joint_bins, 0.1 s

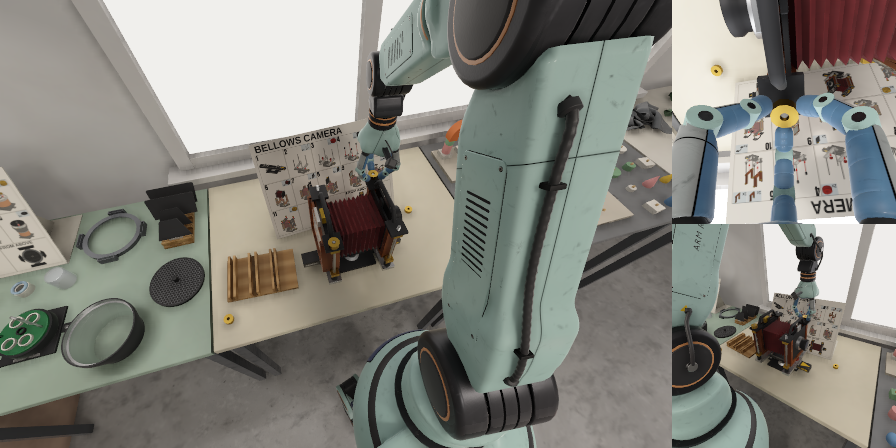R joints 18 19 107 2 49 -62, 441 -141 260, 1 0 -100, 73 68 1, 25, tips 0 -21 146, 18 11 147, -18 10 146. Torso joints 310. Base. Camera 33 177 771, 50 -26 -83, -46 -89 0

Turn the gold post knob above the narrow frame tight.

128 128 128 128 128 88 51 128 128 128 129 129 128 128 128 128 128 128 128 128
